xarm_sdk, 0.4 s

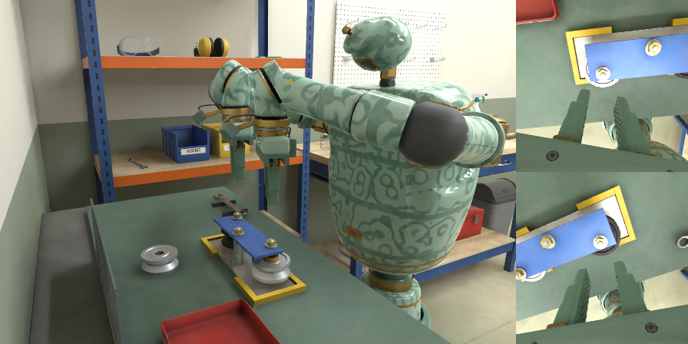R 457 -76 212, -2 1 -100, -17 -99 -1, 29. L 465 97 208, -1 0 -100, -35 -94 0, 29. Base. Camera 822 716 446, -45 -85 -26, -88 47 0
right.set_servo_cartesian([456.7, -75.9, 211.9, -179.5, 1.0, -9.7])
right.set_gripper_position(223)
left.set_servo_cartesian([464.7, 97.2, 207.8, 179.8, 0.5, -20.2])
left.set_gripper_position(223)
base.move(0.0, 0.0, 0.0)

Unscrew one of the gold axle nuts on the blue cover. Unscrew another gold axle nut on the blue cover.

right.set_servo_cartesian([456.8, -75.7, 173.8, -179.6, 1.1, -9.7])
left.set_servo_cartesian([464.3, 97.5, 170.0, 179.8, 0.6, -20.2])
base.move(0.0, 0.1, 0.0)
